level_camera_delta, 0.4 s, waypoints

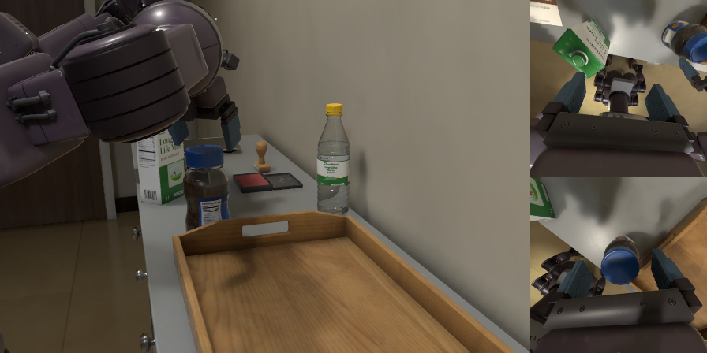R -105 194 938, 14 94 31, 90 0 -43, 94. L -208 95 1100, 0 100 0, 25 0 -97, 94. Camera 380, -1 27 96, 100 2 0

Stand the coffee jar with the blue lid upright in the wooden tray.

R498532500500500500500
